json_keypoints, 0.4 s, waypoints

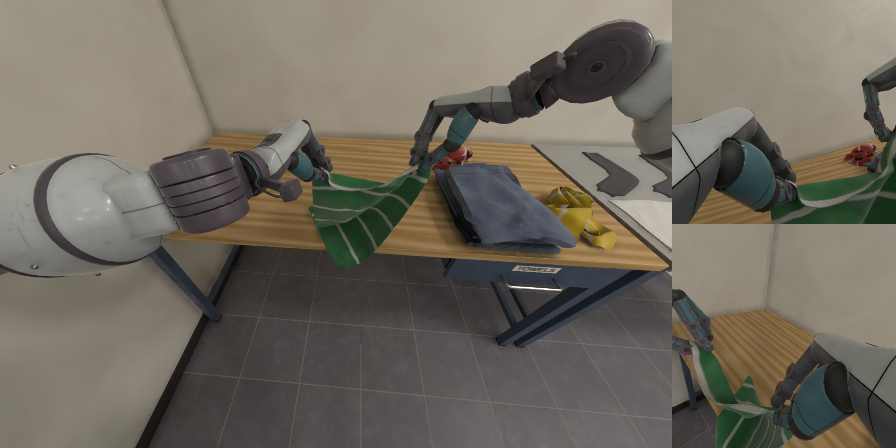R 677 -134 1089, -10 38 -92, 86 50 12, 0, tips 21 47 153, 32 64 155, 5 59 154. L 644 72 1077, 53 -41 -74, -82 -2 -57, 0, tips 20 -47 154, 30 -64 155, 5 -59 154. Base. Head 5 45. Camera 236 7 1326, 70 6 -71, 9 -100 0
{"right": {"points": [688.8, -180.5, 1199.0, 668.3, -139.4, 1087.7, 685.4, -129.3, 1090.0], "thumb": [20.8, 47.0, 153.2], "index": [32.1, 63.6, 154.8], "middle": [5.1, 58.9, 153.7]}, "left": {"points": [580.4, 120.8, 1166.2, 635.7, 71.3, 1071.3, 652.1, 71.7, 1082.8], "thumb": [20.2, -46.9, 154.3], "index": [30.3, -63.7, 155.2], "middle": [5.1, -58.5, 153.6]}, "base": [0.0, 0.0, 0.000], "head": [0.087, 0.785]}

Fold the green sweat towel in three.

{"right": {"points": [663.7, -183.1, 1255.1, 644.3, -131.1, 1148.2, 662.3, -121.7, 1151.5], "thumb": [24.9, 77.7, 140.2], "index": [28.5, 44.0, 145.3], "middle": [6.5, 51.0, 149.1]}, "left": {"points": [584.5, 149.1, 1231.9, 628.6, 90.1, 1136.6, 645.9, 90.4, 1146.5], "thumb": [25.2, -80.9, 140.4], "index": [28.4, -42.0, 146.2], "middle": [6.7, -51.1, 149.6]}, "base": [-0.1, 0.0, 0.000]}
